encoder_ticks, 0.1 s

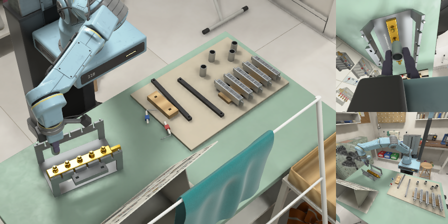R joints 12 53 -60 73 17 93 5, 521 -394 140, 0 0 -100, -98 21 0, 22. Torso joints 517. Camera 1408 -803 1369, -48 45 -75, 66 75 3
2182,2656,1368,2879,2246,3107,2102,22,517

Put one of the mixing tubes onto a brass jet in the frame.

2201,2690,1384,2881,2288,3063,2103,0,517
